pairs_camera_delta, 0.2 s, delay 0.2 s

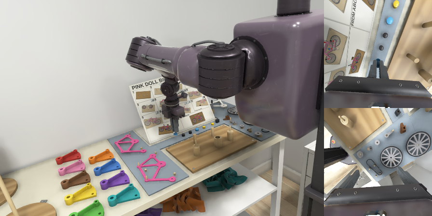R 454 -37 1094, 13 92 36, 3 -37 93, 110. L 63 101 1124, 13 92 37, 62 22 -75, 7. Base. Camera 1376, -13 -92 -37

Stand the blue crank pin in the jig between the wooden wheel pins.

R: position x=+0 y=+0 z=+0 | L: position x=+27 y=-31 z=-37 rotation rx=+1.9 ry=+0.5 rz=-2.5 grip=-7 | base forward=+0 left=+0 turn_left=+0.0
